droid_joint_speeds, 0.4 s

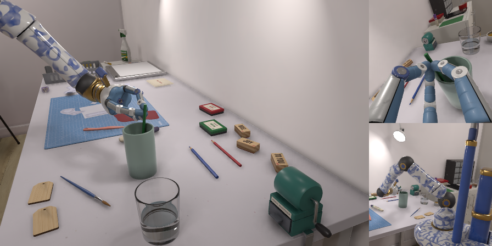R joints -13 49 -19 100 -77 73 -73, 537 -261 156, -1 -99 -12, -60 10 -79, 0, tips 0 -7 146, 7 5 147, -7 2 146. Torso joints 431. Camera 99 -801 406, 68 62 -39, 66 -75 -4

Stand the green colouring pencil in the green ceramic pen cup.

[0.00, 0.00, 0.00, 0.00, 0.00, 0.00, 0.00, 0.95, 0.000, -0.027, 0.008, 0.032, 0.017, 0.014, -0.029, 0.016, 0.014, 0.000]
